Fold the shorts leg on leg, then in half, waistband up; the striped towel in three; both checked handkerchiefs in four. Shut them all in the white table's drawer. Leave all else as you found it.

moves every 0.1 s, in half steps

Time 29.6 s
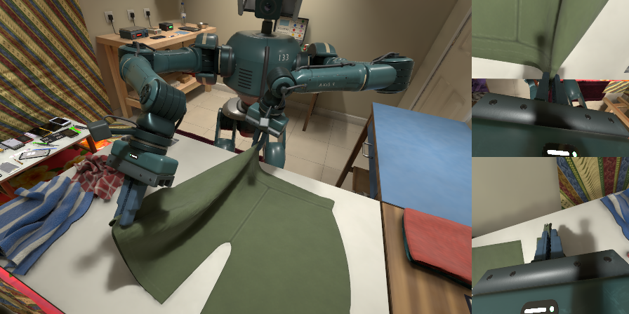C538 R461585310472576442412504548005e442549409 L529603395487599508416484553008e611542400

R556458466494498506500 L533476480508500510500
R560458465492498507500 L535476480508500510500
R560460465492498507500 L535476478506500511500
R558464466492498507500 L535480478505500509500
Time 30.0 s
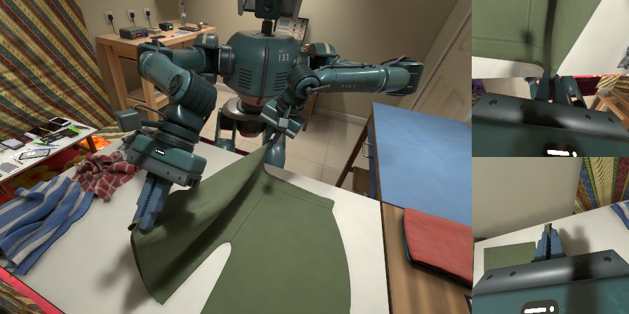C538 R475576302469572438412502547005e456546403 L537598390478597513418475552008e621544403

R556468466494498506500 L535482480505500509500e537504515
R549472471494498506500 L532484481505500509500e532502514
R544476474496498506500 L528486482504500507500
R535482480495500504500 L521490487504500505500
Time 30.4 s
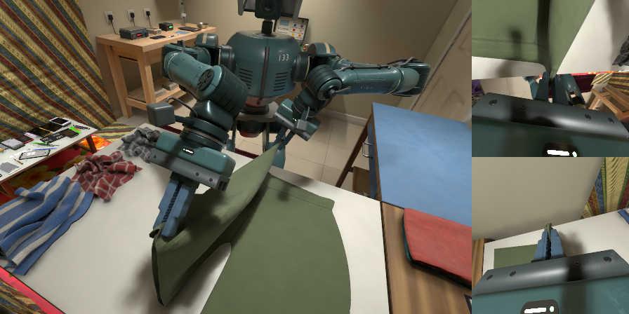C538 R484570296467568435411500546005e472544401 L543595386473595517420468551008e627545405

R528488484 L516494490503500503500
R517492488497500503500 L513496494
R510494492 L507498496501500502500
R505498496
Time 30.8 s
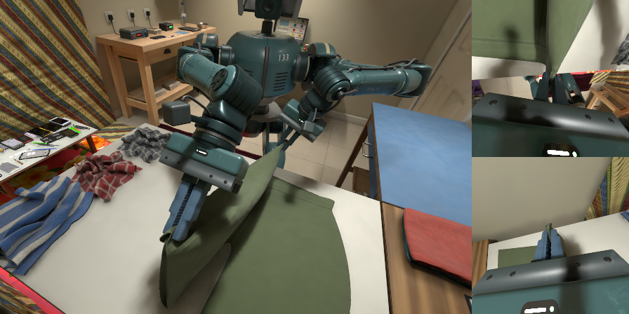C538 R488569294466567434411500546005e482545400 L545594384471594518420466550008e629546406

hold
L500498500
hold
hold
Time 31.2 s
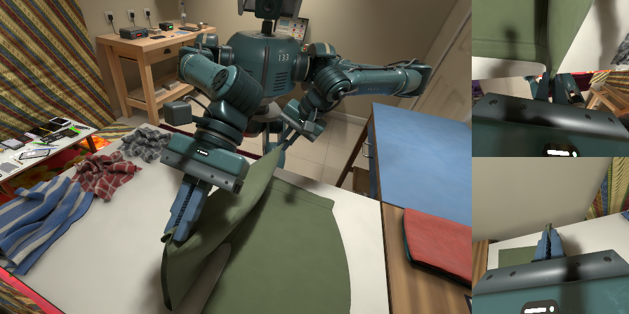C538 R488569294466567434411500546005e483545400 L545594384471594518420466550008e630546406

hold
R499498498
hold
hold
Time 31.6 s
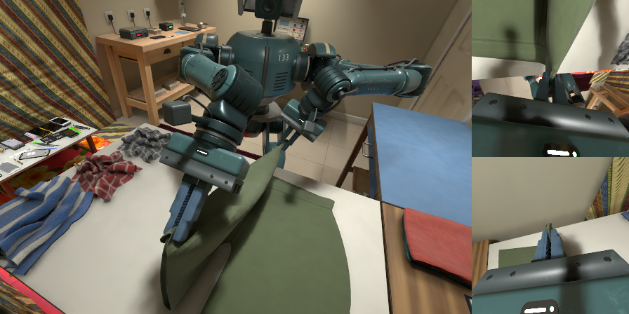C538 R488569294466567434411500546005e483545400 L545594384471594518420466550008e630546406

hold
hold
hold
hold
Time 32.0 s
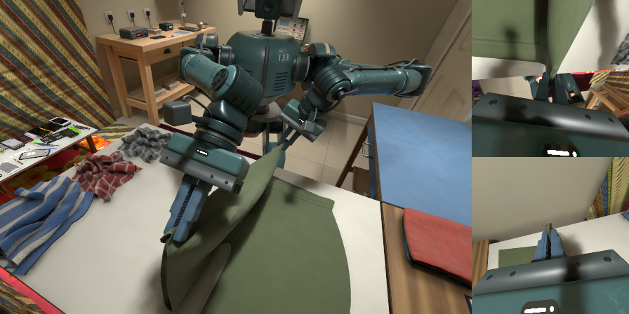C538 R488569294466567434411500546005e483545400 L545594384471594518420466550008e630546406

R496500501 L498500501
R492500503 L495500504 B501501502
R487498504 L491500505500502500500 B502502503
R484498508500502500500 L489500506 B503503505
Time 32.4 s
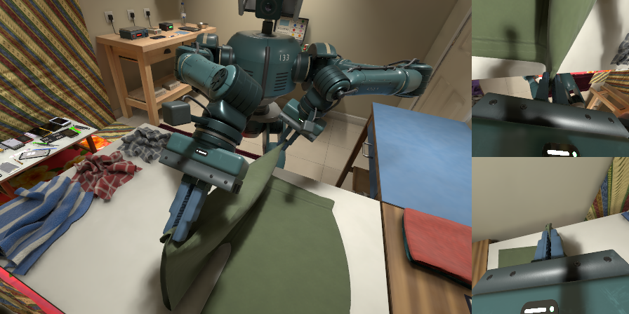C538 R488569294466567434411500545005e481545400 L545594385471594518420466550008e630546406

R477500512 L485500505500502500500 B504504506
R471500514500502500500 L480500509500502500500 B504504507
R465500516500504500500 L478500510500504500500 B505505508
R464500519500504500500 L476500510500504500500 B506506509
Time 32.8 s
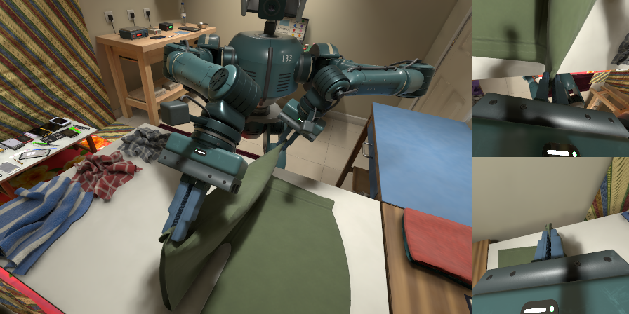C538 R488569294466567434411500545005e475543397 L545594385472594518420467550008e630546405

R460500520500504500500 L474500511500504500500 B506507510
R456500521500504500500 L470500512500504500500 B507507510
R453498522500506500500 L467500515500506500500 B507508511
R453500522 L468500513 B507508512
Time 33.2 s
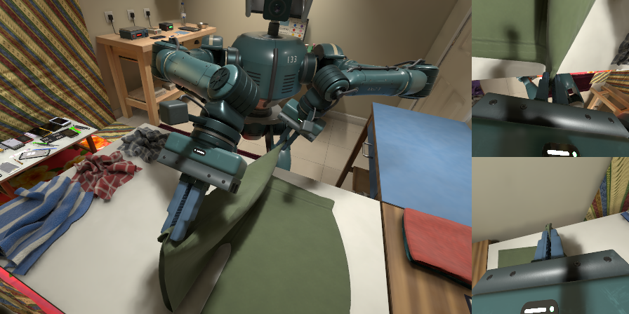C538 R487568294466567434411500546005e469542394 L545594384472594517420467550008e631545402

R453500522500504500500 L469500515503504501500 B507508512
R451498525500506500500 L467498515501504502500e473494490 B508508512
R451500523 L467500515500506500500e474488492 B508508512
R453502522502504499500 L468500513500506500500 B507508512
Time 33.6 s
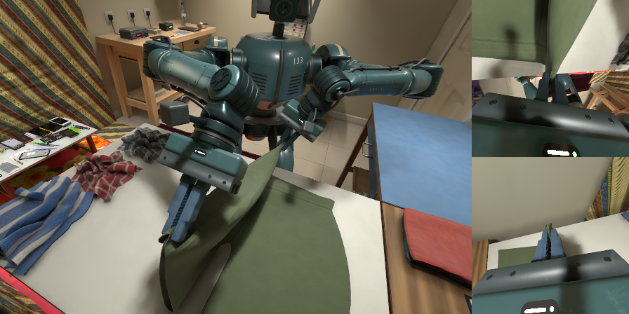C538 R488569294466567434411500545005e465541392 L545594384471594518420466550008e632544400

R455500522500506500500 L470500512500504500500 B507507511
R457498523 L471500514500504500500 B507507511
R460500520500504500500 L472500512500504500500 B506507510
R464500519500504500500 L476500510500504500500 B505506509
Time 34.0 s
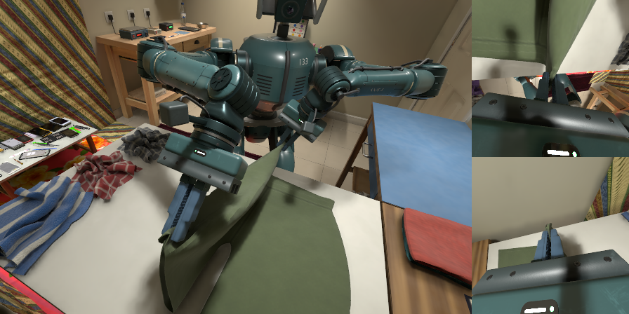C538 R488569294466567434411500545005e462541390 L545594384471594518420466550008e633544399

R469500515500504500500 L478498510 B505505508
R473500513 L482500508500502500500 B505505507
R478500510500502500500 L485500507500502500500 B504504506
R484498508500502500500 L489500506500502500500 B502503504
